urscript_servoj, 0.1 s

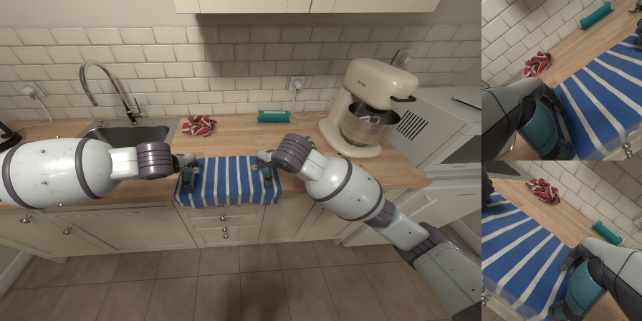R joints 54 42 -40 130 29 -93 49, 606 -135 938, -1 0 -100, 100 9 -1, 73, tips 21 12 153, 30 105 155, 6 104 154. L joints 104 57 -99 129 39 -70 79, 613 153 939, 0 0 -100, -100 8 0, 73, tips 21 -11 153, 30 -104 155, 6 -104 154. Torso joints 483. Base. Head -5 45. Camera 195 -7 1449, 70 -6 -71, -9 -100 0
servoj([0.9490, 0.7249, -0.7018, 2.2633, 0.5111, -1.6285, 0.8592]) # right
rq_move(100) # right
set_thumb([0.021, 0.012, 0.153]) # right
set_index([0.030, 0.105, 0.155]) # right
set_middle([0.006, 0.104, 0.154]) # right
servoj([1.8144, 0.9921, -1.7224, 2.2587, 0.6827, -1.2248, 1.3757]) # left
rq_move(99) # left
set_thumb([0.021, -0.011, 0.153]) # left
set_index([0.030, -0.104, 0.155]) # left
set_middle([0.006, -0.104, 0.154]) # left
set_torso([0.483])
set_base([0.000, 0.000, 0.0000])
set_head([-0.0860, 0.7854])

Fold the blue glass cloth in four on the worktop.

servoj([0.9328, 0.7282, -0.7060, 2.2594, 0.4961, -1.6088, 0.8588]) # right
set_thumb([0.022, 0.011, 0.153]) # right
set_middle([0.005, 0.105, 0.154]) # right
servoj([1.7986, 0.9901, -1.7258, 2.2550, 0.6607, -1.2189, 1.3833]) # left
rq_move(100) # left
set_thumb([0.021, -0.012, 0.153]) # left
set_middle([0.006, -0.105, 0.155]) # left
set_base([0.000, 0.000, -0.0001])
